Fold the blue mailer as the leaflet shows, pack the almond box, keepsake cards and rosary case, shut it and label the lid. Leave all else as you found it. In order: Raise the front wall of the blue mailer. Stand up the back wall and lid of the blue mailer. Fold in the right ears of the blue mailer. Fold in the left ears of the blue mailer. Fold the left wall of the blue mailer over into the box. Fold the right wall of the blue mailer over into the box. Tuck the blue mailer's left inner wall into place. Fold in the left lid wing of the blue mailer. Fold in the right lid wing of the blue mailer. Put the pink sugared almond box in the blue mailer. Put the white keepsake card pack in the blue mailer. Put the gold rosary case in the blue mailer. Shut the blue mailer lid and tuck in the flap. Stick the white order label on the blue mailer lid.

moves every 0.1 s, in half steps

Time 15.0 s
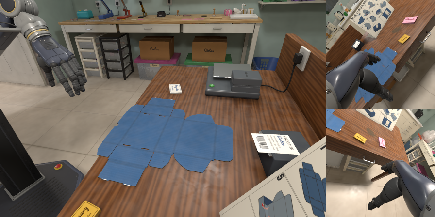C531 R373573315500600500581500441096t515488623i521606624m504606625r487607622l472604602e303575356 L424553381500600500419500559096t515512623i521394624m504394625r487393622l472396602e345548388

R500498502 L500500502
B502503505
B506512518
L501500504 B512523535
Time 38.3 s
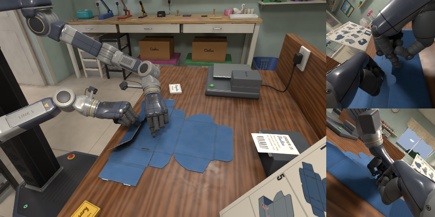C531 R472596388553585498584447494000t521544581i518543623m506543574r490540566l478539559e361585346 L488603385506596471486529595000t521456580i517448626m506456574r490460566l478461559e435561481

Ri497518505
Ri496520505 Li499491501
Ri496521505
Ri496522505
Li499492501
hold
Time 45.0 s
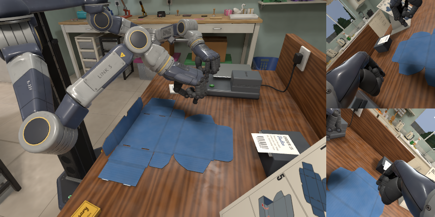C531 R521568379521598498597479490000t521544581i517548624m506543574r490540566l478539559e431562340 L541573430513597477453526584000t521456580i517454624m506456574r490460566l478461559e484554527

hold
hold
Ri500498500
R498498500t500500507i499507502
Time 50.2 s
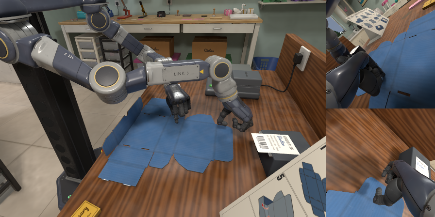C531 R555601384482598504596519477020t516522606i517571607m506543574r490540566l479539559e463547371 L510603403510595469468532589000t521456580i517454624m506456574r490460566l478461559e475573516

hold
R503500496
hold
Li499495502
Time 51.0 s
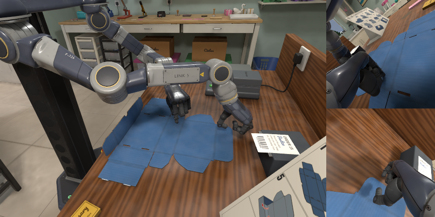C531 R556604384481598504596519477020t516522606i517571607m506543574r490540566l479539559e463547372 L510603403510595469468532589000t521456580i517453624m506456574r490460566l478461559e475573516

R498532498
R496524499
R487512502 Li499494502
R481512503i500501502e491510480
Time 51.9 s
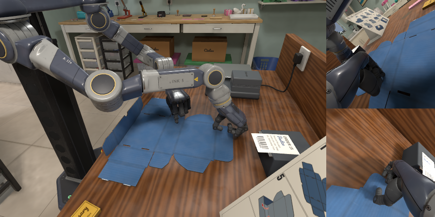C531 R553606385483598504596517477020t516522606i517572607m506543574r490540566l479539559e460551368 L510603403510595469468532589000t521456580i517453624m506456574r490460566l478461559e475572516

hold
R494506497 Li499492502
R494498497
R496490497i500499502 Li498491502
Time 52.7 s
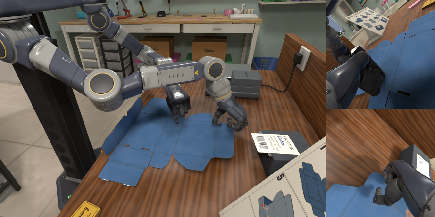C531 R551600385482598504596519477022t516522606i516575610m506543574r490540566l479539559e460550366 L510603403510595469468532589000t521456580i517453624m506456574r490460566l478461559e475573516

R490466500i501495497
R488464500i501494497
R486466501i501493497
R481468503i501493497 Li498490502
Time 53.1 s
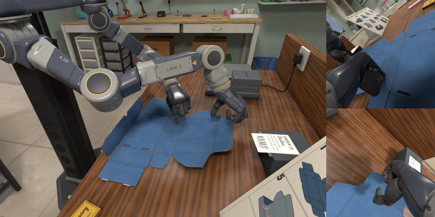C531 R549592386482598504596518477022t516522606i516575608m506543574r490540566l479539559e460548364 L510603403510595469468532589000t521456580i517453624m506456574r490460566l478461559e475573516

R479470504i501492497
R477480504i501491497
R473492505i501490498 Li498489503
R471506505i502488498
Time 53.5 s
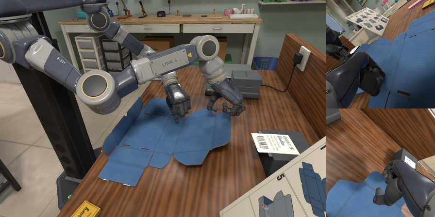C531 R546586387484599504596517477024t516522606i516579608m506543574r490540566l479539559e459548361 L510603403510595469468532589000t521456580i517453624m506456574r490460566l478461559e475573516

R470516507i502486497 Li498488503
R468526508i502483497 Li498487503
R477522504i500495499
Ri499505502 Li498486503
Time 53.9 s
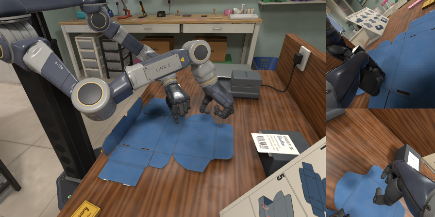C531 R540590388482598504596519477017t516522606i518565606m506543574r490540566l479539559e455553359 L509603403510595470468532589000t521456580i517452624m506456574r490460566l478461559e475573516

Ri499507502 Li498487503
hold
R500502500 Li498486503
R503502496i500501500 Li497485503
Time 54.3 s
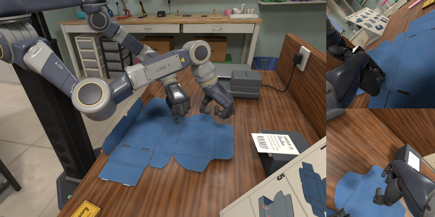C531 R540590388482598504596519477020t516522606i517571607m506543574r490540566l479539559e455553359 L509603403510595469468532589000t521456580i517452624m506456574r490460566l478461559e475573516

R520508491
R539514487
R548516484500502500500e524472523
R548518484
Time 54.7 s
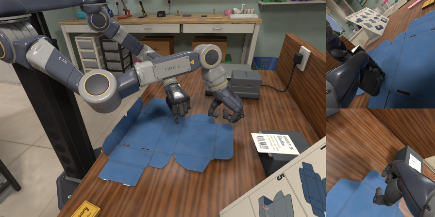C531 R549593386481598504595520477020t516522606i517571607m506543574r490540566l479539559e459549363 L509603403510595469468532589000t521456580i517452624m506456574r490460566l478461559e475573516

R543518485
R537522488
R528526491
R518526491
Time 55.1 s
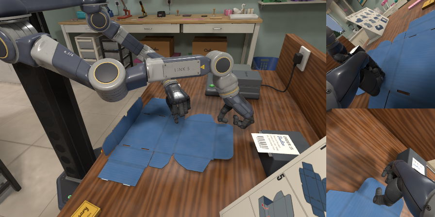C531 R556598384481598505595520477020t516522606i517571607m506543574r490540566l479539559e464545370 L509603403510595469468532589000t521456580i517452624m506456574r490460566l478461559e475573516

R509518494
R503508496
hold
hold
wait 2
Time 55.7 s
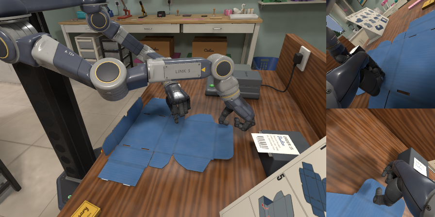C531 R556599383482598504595519476020t516522606i517571607m506543574r490540566l479539559e464545371 L509603403510595469468532589000t521456580i517452624m506456574r490460566l478461559e475573516

hold
R500504498
hold
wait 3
L501536496506502501500
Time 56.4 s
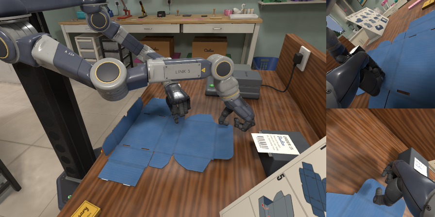C531 R556600383482598504595519476020t516522606i517571607m506543574r490540566l479539559e464545371 L509603403510595469468532589000t521456580i517452624m506456574r490460566l478461559e475573516

hold
L500536498508500501500i497484503
hold
L501536496i498486503
R500504498 Li497485503
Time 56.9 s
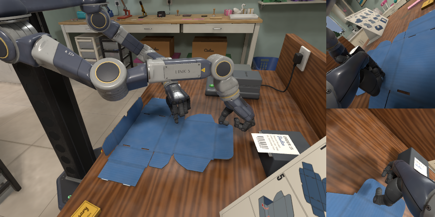C531 R556600383482598504595519476020t516522606i517571607m506543574r490540566l479539559e464545371 L509603403510595470469532589000t521456580i517452624m506456574r490460566l478461559e475572516

R496520497
R494536499
R494540497
R496534499
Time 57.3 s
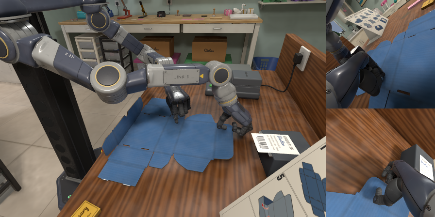C531 R555606384482598504595519476020t516522606i517571607m506543574r490540566l479539559e463548372 L509603403510595470469532589000t521456580i517452624m506456574r490460566l478461559e475572516

R492520501
R486514501t501500501
R482514501i500501502
R479514502
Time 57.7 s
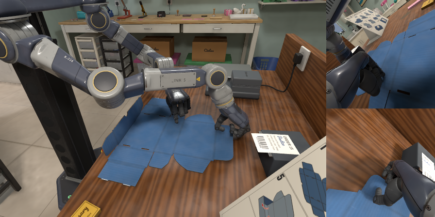C531 R554607384483598504596517476020t517522607i517572606m506543574r490540566l479539559e461551369 L509603403510595470469532589000t521456580i517452624m506456574r490460566l478461559e475572516

hold
hold
R494514497i500499503
hold
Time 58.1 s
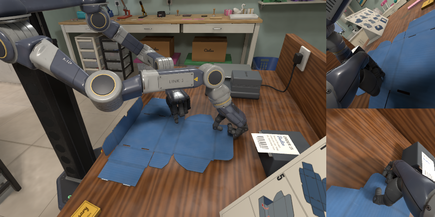C531 R553606385483599504596517476021t517522607i517572608m506543574r490540566l479539559e460552368 L509603403510595470469532589000t521456580i517452624m506456574r490460566l478461559e475572516

R494514497
R494508497i499499502
R496502497
R497494495i500499501
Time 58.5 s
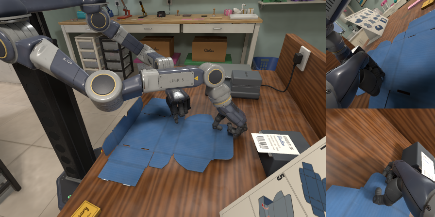C531 R552606385482598504595518476020t517522607i516571610m506543574r490540566l479539559e460551368 L509603403510595470469532589000t521456580i517452624m506456574r490460566l478461559e475572516

R497484495
R498476498i500500499
R496474499i500500498
R494472499
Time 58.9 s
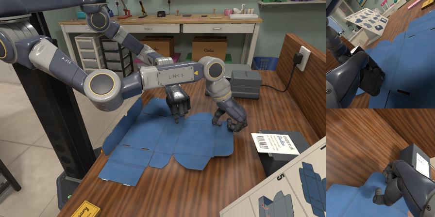C531 R551600385482598504595519476020t517522607i517571608m506543574r490540566l479539559e460550367 L509603403510595470469532589000t521456580i517452624m506456574r490460566l478461559e475572516

R492468499
R492464501i500500499e501486486
R490464500i500500499
R486466501
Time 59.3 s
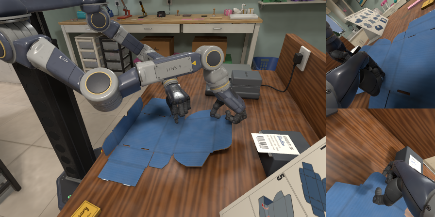C531 R549593386482598504595519476020t517522607i517572608m506543574r490540566l479539559e460548364 L509603403510595470469532589000t521456580i517452624m506456574r490460566l478461559e475572516

R483468503
R481478503
R481488503
R479500502
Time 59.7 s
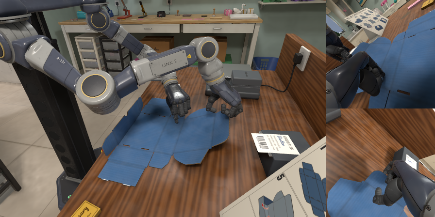C531 R545588387482598504595518476021t517522607i516574608m506543574r490540566l479539559e458549361 L509603403510595470469532589000t521456580i517452624m506456574r490460566l478461559e475572516

R479508502i500498500
R477518504i501496499
R477524504i501494499
R483520503i501492498
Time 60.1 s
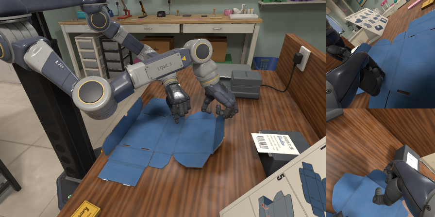C531 R541590388482598504595518476023t517522607i516576608m506543574r490540566l479539559e456552359 L509603403510595470469532589000t521456580i517452624m506456574r490460566l478461559e475572516

Ri501491498
Ri501491498 Li498484503
Ri501492498
Ri501492498
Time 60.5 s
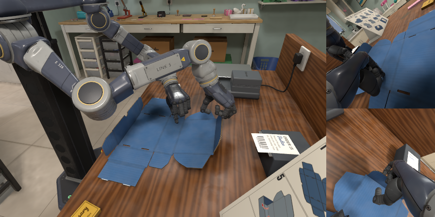C531 R541590388482598504595518476020t517522607i517572608m506543574r490540566l479539559e456552359 L509603403510595470469532589000t521456580i517452624m506456574r490460566l478461559e475572516

R496508499m499501501
R488514500
R481520503
R477520504m500501501 Li497484503
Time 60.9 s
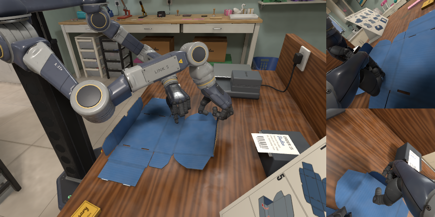C531 R539592389482598504595518476020t517522607i517570607m505544574r490540566l479539559e454554358 L509603403510595470469532589000t521456580i517452624m506456574r490460566l478461559e475572516

R475520504
R477520504i501496499e488512490
R481518503i500497500
R502506498i500498500m501500500
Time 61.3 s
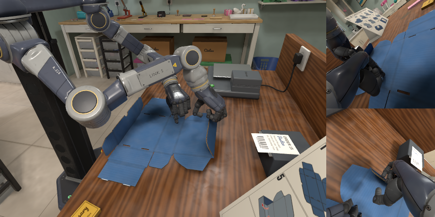C531 R535594390482598504595519476019t517522607i517569607m506544574r490540566l479539559e452557356 L509603403510595470469532589000t521456580i517452624m506456574r490460566l478461559e475572516

R524496490i500498500
R537490486i500499500
R539486487
R536482480i500501500
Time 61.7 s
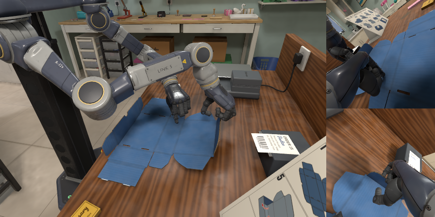C531 R542591387481598505595519477019t517522607i517568607m507544574r490540566l479539559e456552359 L509603403510595470469532589000t521456580i517452624m506456574r490460566l478461559e475572516

R529478473500498500500i500501501
R517476462500494498500i500502501
R506472454500492498500i500502500
R498472443500490498500
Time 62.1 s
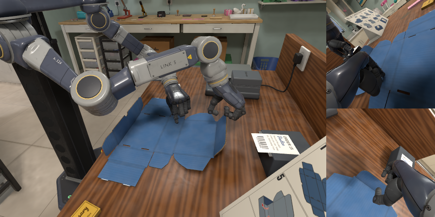C531 R545585379482598503596519481020t517522607i517571608m507544574r490540566l479539559e457548358 L509603403510595470469532589000t521456580i517452624m506456574r490460566l478461559e475572516

R492472442500490498500
R493484462500494498500
hold
hold
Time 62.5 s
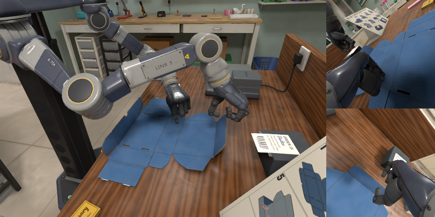C531 R544582372483598503597517485020t517522607i517571607m507544574r490540566l479539559e455547354 L509603403510595470469532589000t521456580i517452624m506456574r490460566l478461559e475572516

hold
Ri500501501
Rt500498504i499504506m499499504r500500501
Rt500490513i499514515m499503521r500498512l501498505
Rt500478517i501526516m498525542r498512541l501501526
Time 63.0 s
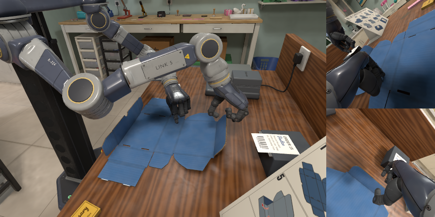C531 R544582372483598503597517485027t517518613i516578616m506543583r490539570l479538561e455547354 L509603403510595470469532589000t521456580i517452624m506456574r490460566l478461559e475572516

Rt499471511i503527508m498548542r496539552l497524546
Rt500478503i505516501m499556526r497564538l492560537
Rt498490499i504507499r500546515l493560514
Rt498496499m500518500r501522500l497533496
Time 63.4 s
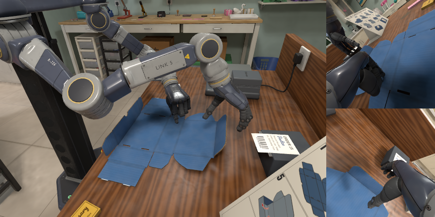C531 R544582372483598503597517485096t517490624i521605624m504601626r487596624l472591608e455547354 L509603403510595470469532589000t521456580i517452624m506456574r490460566l478461559e475572516

Rr501511497l500512495
Rt499504501i500496501m500497499r500503498l500498501 L500532498
Rt500512501i500488501m500488500r500491499l500493503 L497516495
Rt500513501i500488501m500488500l500493503 L493498493
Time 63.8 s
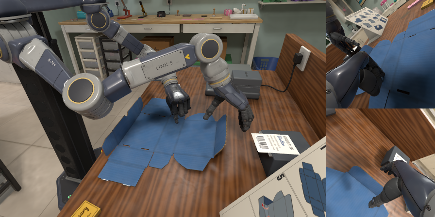C531 R544582372483598503597517485090t515494625i521599626m504600625r488599622l472596606e455547354 L509603404510595471468531590000t521456580i517449625m506456574r490460566l478461559e475572516

Rt500511500i500491499m500488500r500488500l500493503 L484480485
Rt500510499i500491499m500488500r500488500l500490502 L469466478500502500500i499493501
Rt500511500i500490500m500488500r500488500 L452466473500504498500i501506499
R496500501t500512500i500488500m500488500r500490500l501493500 L439474469500504498500i501509498
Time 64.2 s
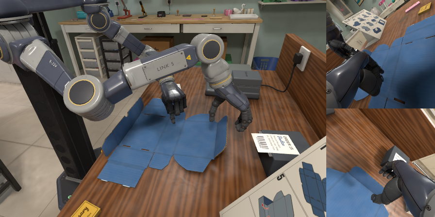C531 R544582372483598503597518485060t515509624i521585625m504584625r488583622l472584610e455547353 L503598399509596472470529591000t521456580i516443627m506456574r490460566l478461559e477572512

R498514500t500504500i500498500m500499500r500497500 L429488467498504500500i501508498e496512475
R500526500t501513498i500493499m500498499r500497500l500496500 L424498470496506499500i501504499
R500530500t500502500i500497500m500497500e498506502 L418508479496506499500
R500530500t500508499i500493499m500495499 L421516490496506499500
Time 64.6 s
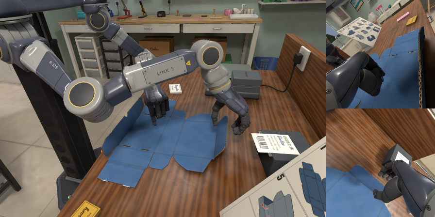C531 R545587372483598503597518485042t516521624i521577625m504579625r488577622l472579609e454549353 L487597393508595470473531591000t521456580i517451625m506456574r490460566l478461559e473577508

R498530500t499497501i500500501m500498501 L448522497i500501500
R498530502i500501500 L482526499
R500530502 L500530500
R500528500t500498500 L500530500
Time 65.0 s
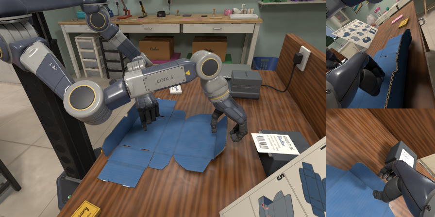C531 R545594372483598503597518485043t515518625i521576625m504577626r488577622l472579609e453552354 L480602392508595469475532591000t521456580i517452624m506456574r490460566l478461559e467581508

R498516500 L500528502
L497536504
L500538502504500501500
L500538500
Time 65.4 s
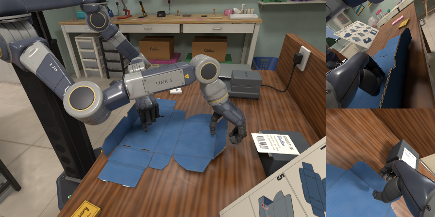C531 R544595372483598503597517485044t515517624i521576625m504577626r488577622l472579609e453553355 L480603392509593465475536590000t521456580i517452625m506456574r490460566l478461559e465582509

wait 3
R500500498
hold
Rt500505500i500496500m500494499r500495500l500496500
R496500499
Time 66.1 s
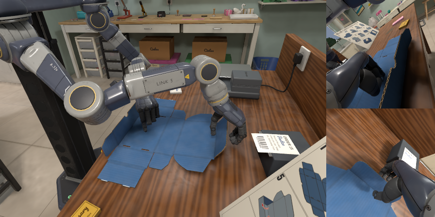C531 R545596372483598503597517485042t515518624i521575625m504575626r488576622l472578609e453553355 L480603392509593465475536590000t521456580i517452625m506456574r490460566l478461559e465582509

Rt500505500i500496500m500494500r500495500l500496500
R494502499t500504500i500496500m500495500r500495500l500496500
R494502499t500504500i500496500m500495500r500495500l500496500
R494500499t500504500i500496500m500495500r500495500l500495500
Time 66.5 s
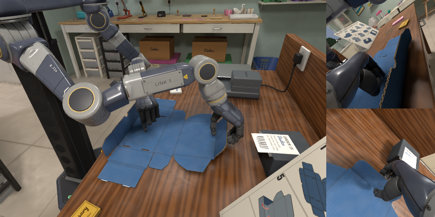C531 R543596372483598503597517485029t515524625i521570625m504567625r488568622l472572609e452553354 L480603392509593465475536590000t521456580i517452625m506456574r490460566l478461559e465582509

R496500499t500505500i500496500m500495500r500495500l500495500
R496500499t500505500i500496500m500495500r500495500l500495500
R494500499t500505500i500496500m500495500r500495500l501494500
R494500499t500505500i500496500m500495500r500495500l501494500
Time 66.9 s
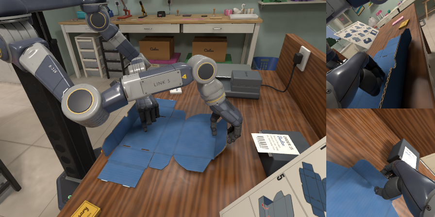C531 R542595373483598503597517485018t515530625i521565625m504561625r488562622l472565609e451554354 L480603392509593465475536590000t521456580i517452625m506456574r490460566l478461559e465582509

R496502501t500505500i500496500m500495500r500495500l500494500
R496502499t500505500i500496500m500495500r500495500l500494500
R496500499t500505500i500496501m500500499r500495500l500494500
Rt500505500i500496500m500501499r500494500l500494500
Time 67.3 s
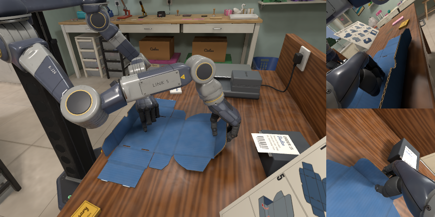C531 R542596373483598503597517485007t515536625i521560626m504557626r488556622l472558610e451555353 L480603392508593465475536590000t521456580i517452625m506456574r490460566l478461559e465582509

Rt500505500i500494500l500495500
Rt500505500i500493500r500500499l500500499
Rt500503499i500498499r500499499l501500499
Rt501513494i499493496m500497499r500497499
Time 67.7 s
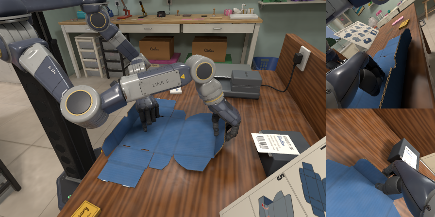C531 R542595373483598503597517485002t515540625i521556627m504558625r487554622l472555609e451554353 L480603392509593465475536590000t521456580i517452625m506456574r490460566l478461559e465582509

Rt503524488i499487493m500494497r500497499
Rt504528486i499484493m500493497r501496498
Rt503526487r501495498
Ri499484493l500499500
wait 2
